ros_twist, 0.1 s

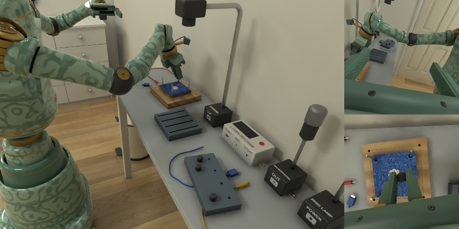R 670 -71 120, 41 11 -91, 25 -97 0, 17. L 429 206 328, 7 -100 -7, -100 -7 7, 110. Base. Camera 258 -960 558, 33 76 -55, 92 -38 4

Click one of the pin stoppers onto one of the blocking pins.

right_twist: {linear: {x: 0.050, y: 0.195, z: -0.004}, angular: {x: -0.02, y: -0.01, z: 0.36}}
right_gripper: {position: 0.000}
left_twist: {linear: {x: 0.000, y: 0.000, z: 0.000}, angular: {x: 0.00, y: 0.00, z: 0.00}}
left_gripper: {position: 0.110}
cmd_vel: {linear: {x: 0.000, y: 0.000}, angular: {z: 0.00}}
